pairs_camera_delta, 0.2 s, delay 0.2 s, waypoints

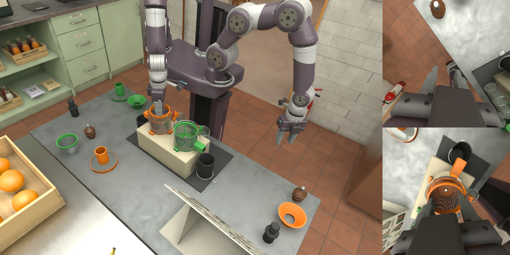R -136 -80 1059, -5 72 69, 4 -69 73, 59. L 382 53 1001, -4 73 68, -100 3 -9, 42. Base. Camera 903, 4 -73 -68

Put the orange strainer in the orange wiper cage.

R: position x=+0 y=+8 z=+7 rotation rx=+0.3 ry=+0.2 rz=-0.3 grip=+6 | L: position x=+0 y=+0 z=+0 rotation rx=+0.2 ry=+0.1 rz=+0.2 | base forward=+0 left=+0 turn_left=+0.0
